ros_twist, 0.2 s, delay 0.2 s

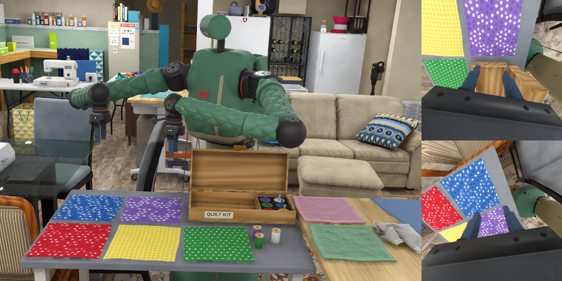R 596 -337 293, 0 -1 -100, -97 -24 0, 50. L 546 13 278, 0 0 -100, -97 -24 0, 50. Base. Camera 2055 880 836, -87 -40 -28, -43 90 5

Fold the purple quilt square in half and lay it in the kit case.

right_twist: {linear: {x: 0.029, y: 0.197, z: -0.046}, angular: {x: 0.03, y: 0.02, z: 0.33}}
right_gripper: {position: 0.050}
left_twist: {linear: {x: -0.007, y: 0.010, z: -0.053}, angular: {x: 0.00, y: 0.01, z: 0.33}}
left_gripper: {position: 0.050}
cmd_vel: {linear: {x: 0.000, y: 0.000}, angular: {z: 0.00}}
